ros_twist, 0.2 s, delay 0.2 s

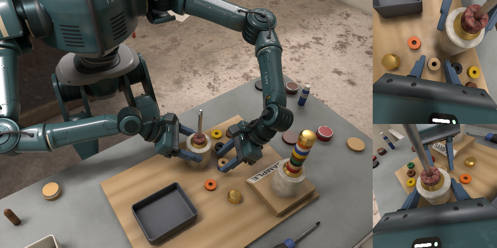R 448 167 70, 34 78 -53, 92 -40 1, 71. L 505 226 43, -18 -53 -83, -95 32 1, 46. Base. Camera 932 -81 784, -60 27 -75, 40 92 0

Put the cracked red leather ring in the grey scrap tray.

right_twist: {linear: {x: 0.000, y: 0.000, z: 0.000}, angular: {x: 0.00, y: 0.00, z: 0.00}}
right_gripper: {position: 0.062}
left_twist: {linear: {x: 0.000, y: 0.000, z: 0.074}, angular: {x: 0.00, y: 0.00, z: 0.00}}
left_gripper: {position: 0.046}
cmd_vel: {linear: {x: 0.000, y: 0.000}, angular: {z: 0.00}}
